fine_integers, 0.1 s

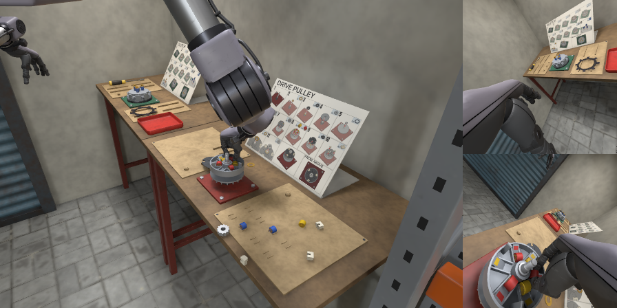R 313 -374 89, 15 -3 -99, 70 71 8, 3, tips 15 33 124, 21 57 126, 5 45 63, -12 42 56, -28 40 51. L 593 425 260, 0 0 -100, -100 0 0, 96, tips 15 12 123, 26 -105 124, 5 -106 125, -16 -106 122, -40 -102 103. Base. Camera -541 -424 594, 86 5 -50, 6 -100 0
31283,-37405,8944,11368,27655,363,278,1516,3291,12428,2128,5681,12566,500,4458,6273,-1173,4231,5568,-2773,4012,5119,59260,42463,26011,-22213,22214,0,9600,1502,1198,12309,2592,-10543,12444,500,-10619,12530,-1612,-10634,12168,-3972,-10202,10318,0,0,0

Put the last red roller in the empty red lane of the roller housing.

31255,-37390,8963,11371,27661,369,366,1487,3218,12414,2125,5747,12558,500,4458,6424,-1160,4235,5560,-2762,3860,5120,59245,42459,26002,-22211,22221,2,9600,1500,1195,12310,2592,-10540,12445,500,-10616,12531,-1612,-10633,12168,-3972,-10201,10319,10,4,0
